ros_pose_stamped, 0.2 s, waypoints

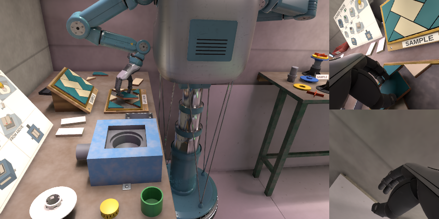R 369 -310 212, 0 0 -100, 100 -1 0, 32, tips 15 23 124, 24 70 125, 7 70 126. L 12 328 67, 0 0 -100, 70 -71 0, 34, tips 15 -23 124, 23 -71 125, 6 -73 125. Base. Camera -956 294 490, 87 -14 -47, -14 -99 5
right_pose: {position: {x: 0.3687, y: -0.3100, z: 0.2119}, orientation: {x: -0.710, y: -0.705, z: 0.000, w: 0.002}}
right_gripper: {position: 0.0315}
right_thumb: {thumb_x: 0.0148, thumb_y: 0.0233, thumb_z: 0.1244}
right_index: {index_x: 0.0237, index_y: 0.0695, index_z: 0.1251}
right_middle: {middle_x: 0.0067, middle_y: 0.0701, middle_z: 0.1255}
left_pose: {position: {x: 0.0122, y: 0.3284, z: 0.0670}, orientation: {x: -0.925, y: -0.381, z: 0.000, w: 0.001}}
left_gripper: {position: 0.0342}
left_thumb: {thumb_x: 0.0150, thumb_y: -0.0230, thumb_z: 0.1239}
left_index: {index_x: 0.0231, index_y: -0.0712, index_z: 0.1249}
left_middle: {middle_x: 0.0059, middle_y: -0.0734, middle_z: 0.1249}
base: {forward: 0.0000, left: 0.0000, turn_left: 0.000}

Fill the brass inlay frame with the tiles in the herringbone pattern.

right_pose: {position: {x: 0.3685, y: -0.3099, z: 0.2111}, orientation: {x: -0.710, y: -0.704, z: 0.000, w: 0.002}}
right_gripper: {position: 0.0321}
right_thumb: {thumb_x: 0.0149, thumb_y: 0.0233, thumb_z: 0.1244}
right_index: {index_x: 0.0237, index_y: 0.0696, index_z: 0.1251}
right_middle: {middle_x: 0.0067, middle_y: 0.0700, middle_z: 0.1255}
left_pose: {position: {x: -0.0330, y: 0.3237, z: 0.0581}, orientation: {x: -0.927, y: -0.375, z: -0.001, w: 0.000}}
left_gripper: {position: 0.0197}
left_thumb: {thumb_x: 0.0164, thumb_y: -0.0348, thumb_z: 0.1211}
left_index: {index_x: 0.0227, index_y: -0.0670, index_z: 0.1241}
left_middle: {middle_x: 0.0057, middle_y: -0.0673, middle_z: 0.1231}
base: {forward: 0.0000, left: -0.0001, turn_left: 0.000}
